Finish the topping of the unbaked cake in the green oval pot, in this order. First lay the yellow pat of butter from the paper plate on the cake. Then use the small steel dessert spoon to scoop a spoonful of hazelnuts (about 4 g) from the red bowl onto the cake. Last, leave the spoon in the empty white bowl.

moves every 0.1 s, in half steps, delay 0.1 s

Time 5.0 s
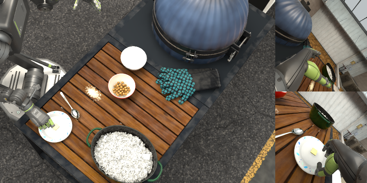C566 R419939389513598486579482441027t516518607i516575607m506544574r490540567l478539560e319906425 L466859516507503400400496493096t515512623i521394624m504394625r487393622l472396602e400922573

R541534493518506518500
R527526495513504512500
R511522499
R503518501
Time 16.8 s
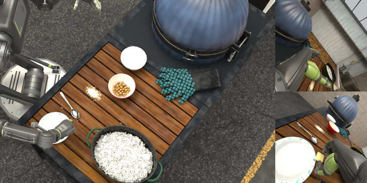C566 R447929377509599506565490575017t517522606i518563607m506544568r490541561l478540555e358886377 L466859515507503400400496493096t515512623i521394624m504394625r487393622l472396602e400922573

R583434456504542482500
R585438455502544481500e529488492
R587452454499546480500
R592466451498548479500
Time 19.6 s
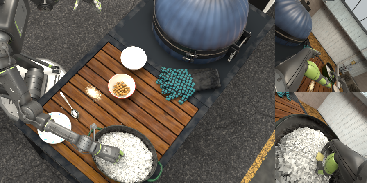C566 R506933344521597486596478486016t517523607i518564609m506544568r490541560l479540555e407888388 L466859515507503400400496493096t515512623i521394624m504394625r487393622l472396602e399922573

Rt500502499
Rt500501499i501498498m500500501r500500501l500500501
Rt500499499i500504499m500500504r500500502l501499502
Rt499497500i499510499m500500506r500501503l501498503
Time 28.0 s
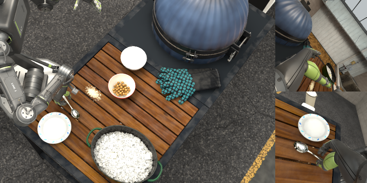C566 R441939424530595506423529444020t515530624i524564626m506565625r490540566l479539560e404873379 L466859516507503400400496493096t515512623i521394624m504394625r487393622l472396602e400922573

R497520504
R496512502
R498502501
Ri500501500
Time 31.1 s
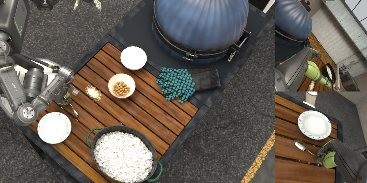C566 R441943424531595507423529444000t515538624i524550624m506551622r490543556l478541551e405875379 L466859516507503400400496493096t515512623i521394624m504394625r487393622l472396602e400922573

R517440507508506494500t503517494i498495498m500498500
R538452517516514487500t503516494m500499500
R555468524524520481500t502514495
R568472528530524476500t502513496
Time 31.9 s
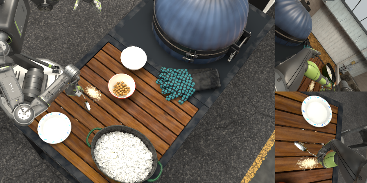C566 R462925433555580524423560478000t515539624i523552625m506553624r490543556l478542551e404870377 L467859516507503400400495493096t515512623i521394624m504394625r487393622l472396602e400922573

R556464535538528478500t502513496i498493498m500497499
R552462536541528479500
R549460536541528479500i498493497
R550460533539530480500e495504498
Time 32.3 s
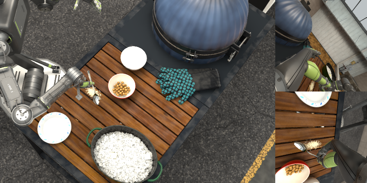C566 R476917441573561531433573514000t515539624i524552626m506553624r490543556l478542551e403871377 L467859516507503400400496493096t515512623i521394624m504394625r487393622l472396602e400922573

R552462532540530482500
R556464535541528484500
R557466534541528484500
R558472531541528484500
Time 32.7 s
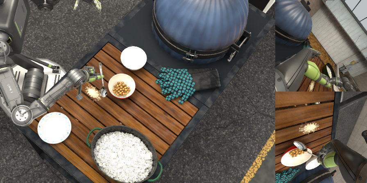C566 R488908447587541528450571550000t515539624i524551625m506553624r490543556l478542551e403873378 L466859515507503400400496493096t515512623i521394624m504394625r487393622l472396602e400922573

R557476529541528484500
R557482529541528484500
R556488527542526485500
R553492525538524487500
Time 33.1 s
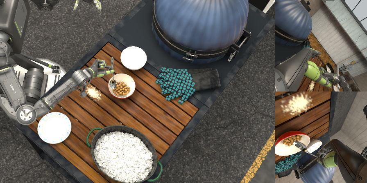C566 R502902453596523518472555579000t515539624i524551625m506553624r490543556l478542551e405880382 L466859516507503400400496493096t515512623i521394624m504394625r487393622l472396602e400922573

R545494522532520488500
R530496516522514491500
R518496509515510495500
R507498505
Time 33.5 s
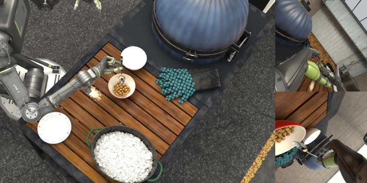C566 R513901456599512508488535593000t515539624i524551625m506553624r490543556l478542551e407889389 L467859516507503400400495493096t515512623i521394624m504394625r487393622l472396602e400922573

hold
R496498502501500497500
hold
Rt503513495i498495498m499496498
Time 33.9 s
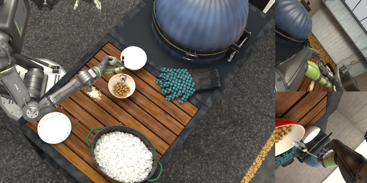C566 R514901457599510506491532594000t515539624i524551625m506553624r490543556l478542551e407891390 L466859516507503400400496493096t515512623i521394624m504394625r487393622l472396602e400922573

R499498503
R502502504504504500500
R504506507513508498500
R505512511521512496500
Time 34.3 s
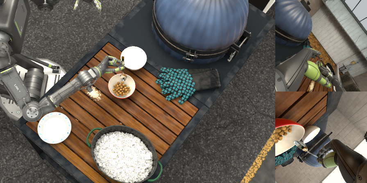C566 R514901457599509505492530595000t515539624i523552625m506553624r490543556l478542551e407892391 L466859516507503400400496493096t515512623i521394624m504394625r487393622l472396602e400922573

R507518514527514495500
R507520514529516496500
R505520511527516495500
R504522503518510495500
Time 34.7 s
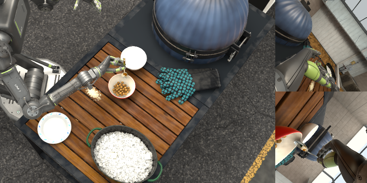C566 R516905459600507497503512599000t515539624i523552625m506553624r490543556l478542551e404902399 L466859516507503400400495493096t515512623i521394624m504394625r487393622l472396602e400922573

R500522496512506496500
R496522488
R494522488498500501500
R495520489487498502500
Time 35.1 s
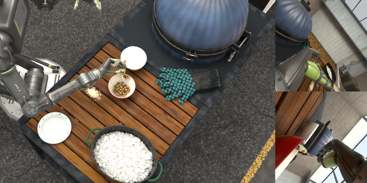C566 R516910458600505492508502600000t515539624i523551625m506554624r490543556l478542551e401907402 L466859516507503400400496493096t515512623i521394624m504394625r487393622l472396602e400922573

R500516496478496505500
R504512503472494507500
R504510507470492511500
R505508509468490512500
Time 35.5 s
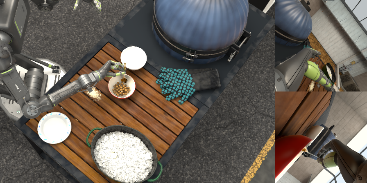C566 R516915457600508493505517598000t515539624i523551625m506554624r490543556l478542551e403903399 L466859516507503400400496493096t515512623i521394624m504394625r487393622l472396602e400922573

R505506509467490510500
R505508509467492510500e528484506
R505508509466494513500
R505506509467494514500
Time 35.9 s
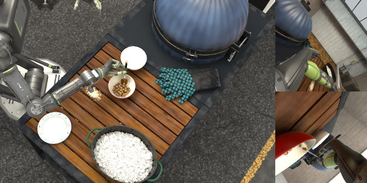C566 R518917459599515497496540591000t515539624i523552625m506553624r490543556l478542551e409899399 L467859516507503400400495493096t515512623i521394624m504394625r487393622l472396602e400922573

R505508509469492514500
R505510506469492514500t501512496i499494498
R504512504469492514500
R505512506470494515500
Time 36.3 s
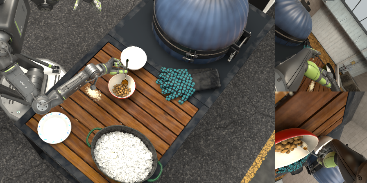C566 R519920461597525498487561578000t515539624i523552625m506553624r490543556l478542551e417894401 L466859516507503400400496493096t515512623i521394624m504394625r487393622l472396602e400922573

R504512504471494514500
R501508497477494512500
R498504487483494511500
R497498481485498510500
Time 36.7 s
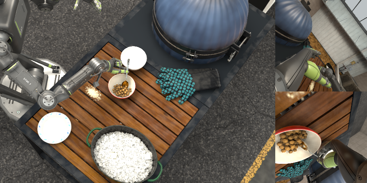C566 R520924462594534496476573563000t515539624i523552625m506553624r490543556l478542551e424890405 L467859516507503400400495493096t515512623i521394624m504394625r487393622l472396602e400922573

R499490480484500508500
R500480487485502505500
R501476493487504502500
R502478499481506498500
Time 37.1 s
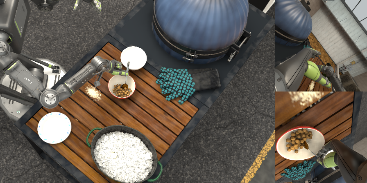C566 R520922458592539493471578555000t516539624i523553626m506552623r490543556l478542551e427886405 L466859516507503400400496493096t515512623i521394624m504394625r487393622l472396602e400922573

R500486504475506499500i499492497m500499500
R503498510471506501500
R505508513468506503500
R505512515463508503500
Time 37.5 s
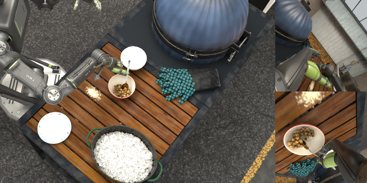C566 R521920458591538483472587542000t516539624i524553626m506552624r490543556l478542551e431883410 L466859516507503400400496493096t515512623i521394624m504394625r487393622l472396602e400922573

R505510513463506503500
R502508513465506502500
R501504511465504502500
R501502511464504500500
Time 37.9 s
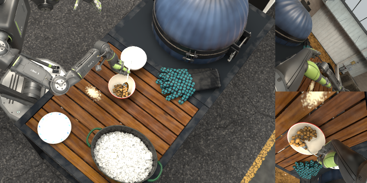C566 R522923460589533469471594519000t516539624i524552626m506552624r490543556l478542551e438882421 L467859516507503400400495493096t515512623i521394624m504394625r487393622l472396602e400922573

R500500509468504498500
R498498505475502499500
R497498504482502500500
hold
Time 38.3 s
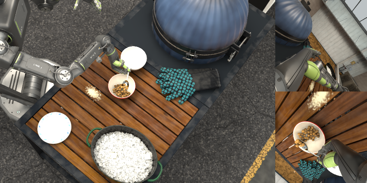C566 R523923462588525460471596497000t516539624i524552626m506552624r490543556l478542551e441880431 L467859516507502400400495493096t515512623i521394624m504394625r487393622l472396602e400922573

R497498499497500499500
hold
hold
Rt499512496
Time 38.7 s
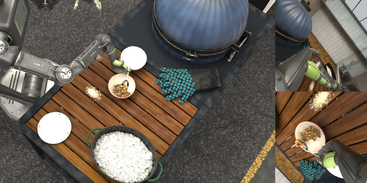C566 R522923462588523458471596492000t516539624i524552626m506552624r490543556l478542551e441880432 L466859516507503400400496493096t515512623i521394624m504394625r487393622l472396602e400922573

hold
hold
R498498496
hold
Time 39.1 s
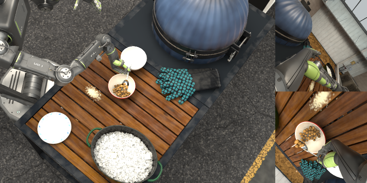C566 R522923462588523458471596492000t515539624i524552625m506553624r490543556l478542551e441880432 L467859516507503400400496493096t515512623i521394624m504394625r487393622l472396602e400922573

hold
hold
R497494499506500499500
R495490498516500496500
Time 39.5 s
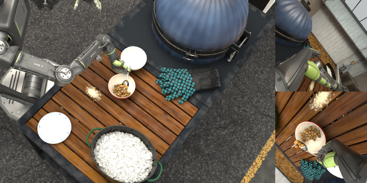C566 R522923462588523458471596493000t515539624i524552625m506553624r490543556l478542551e441880432 L467859516507503400400496493096t515512623i521394624m504394625r487393622l472396602e400922573

R493482495525500492500
R490476494535500489500
R490474494545500486500
R490472494551498485500
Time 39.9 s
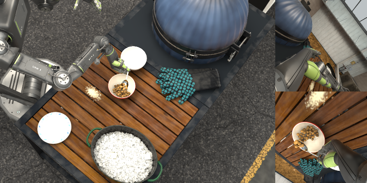C566 R521920462589526463477597510000t515539624i524552625m506553624r490543556l478542551e439881424 L467859516507502400400496493096t515512623i521394624m504394625r487393622l472396602e400922573

R489470492553498485500
R489470492553500485500
R490472494551500485500
R491472496550498484500
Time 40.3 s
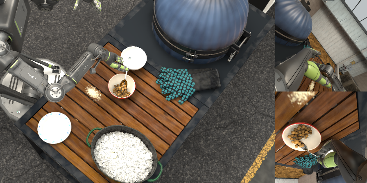C566 R520914460592527474488587547000t515539624i524552625m506553624r490543556l478542551e431884410 L466859516507503400400496493096t515512623i521394624m504394625r487393622l472396602e400922573

R491472496552498483500
R490472494553500485500
R490472494553500485500
R490472494550498484500
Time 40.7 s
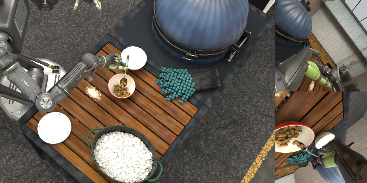C566 R518908460596524484497563577000t515539624i524552625m506553624r490543556l478542551e421889400 L466859516507503400400496493096t515512623i521394624m504394625r487393622l472396602e400922573

R491474496546498485500t501512496i498493497m500496498
R494476496540500486500
R495482498529500490500
R496488500519498493500
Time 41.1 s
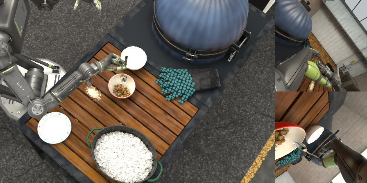C566 R517903458598517492502533595000t514539624i524551625m506553624r490543556l478542551e412893395 L466859516507503400400496493096t515512623i521394624m504394625r487393622l472396602e400922573

R496492500510500497500
hold
hold
hold
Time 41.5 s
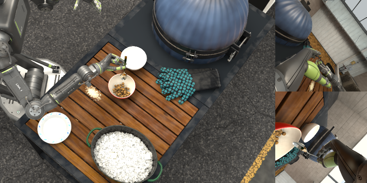C566 R516901458599515494502524597000t514539624i524551625m506553624r490543556l478542551e410894394 L466859516507503400400496493096t515512623i521394624m504394625r487393622l472396602e400922573

hold
hold
R499498503
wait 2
Rt502512496
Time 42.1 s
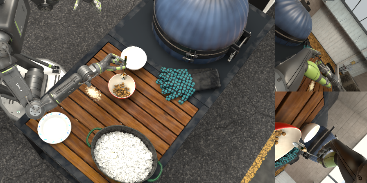C566 R516901459599515494502524597000t515539624i524551625m506553624r490543556l478542551e410894395 L466859516507503400400496493096t515512623i521394624m504394625r487393622l472396602e400922573

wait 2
R499502503505502497500
R500510504513506495500
R501518506521510494500
R501524506526512494500
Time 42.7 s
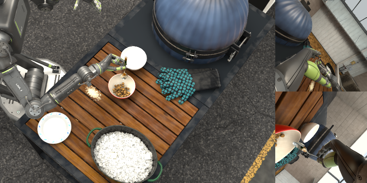C566 R517903459599514492506517598000t515539624i524551625m506553624r490543556l478542551e408897396 L466859516507503400400496493096t515512623i521394624m504394625r487393622l472396602e400922573

R500526500521510494500
R497524495515508495500
R495524491
R494524488
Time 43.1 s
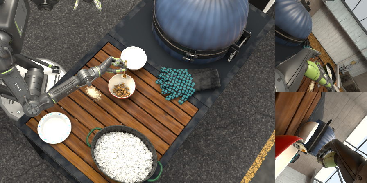C566 R517909458598512487513502599000t515539624i524550625m506554624r490543556l478542551e403906403 L466859516507503400400496493096t515512623i521394624m504394625r487393622l472396602e400922573

R496520488494498501500
R499516494484496504500
R500512500474494506500
R502512504469492509500
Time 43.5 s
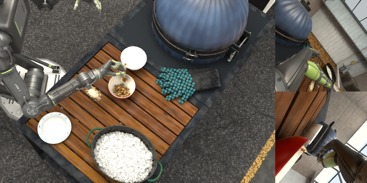C566 R517914456599512488511511599000t515539624i524551625m506553624r490543556l478542551e403905401 L466859516507503400400496493096t515512623i521394624m504394625r487393622l472396602e400922573

R504510507468492512500e532468488
R505508509468492512500e535468494
R505508511468490512500e537466497
R505508509469490514500
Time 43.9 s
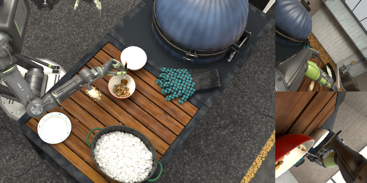C566 R518916458598517490503535594000t515539624i524551625m506553624r490543556l478542551e409898398 L467859516507503400400496493096t515512623i521394624m504394625r487393622l472396602e400922573

R505508509467492514500t503512495i498494498m500495497
R505508509467494514500
R505510509469492514500
R506512508470492515500
